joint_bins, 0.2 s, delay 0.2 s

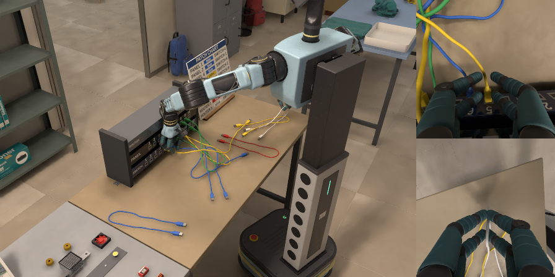R joints 31 63 -72 119 50 -72 -124, 325 -237 57, 0 0 -100, -100 -3 0, 0, tips 19 -3 131, 19 8 132, -19 5 131, -19 -4 131. L joints 71 80 -107 95 82 -54 -59, 381 455 78, 0 0 -100, -23 97 0, 11, tips 19 15 130, 19 -12 130, -19 -13 130, -19 17 130. Torso joints 825. Base. Camera -889 1259 1219, 63 -50 -59, -62 -78 0

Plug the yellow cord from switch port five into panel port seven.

128 127 128 127 129 128 127 0 128 128 128 128 128 128 128 128 128 128 128 128 129 147 134 167 118 116 139 89 128 128 128 128 129 128 128 129 128 128 127 128 128 128 128 128
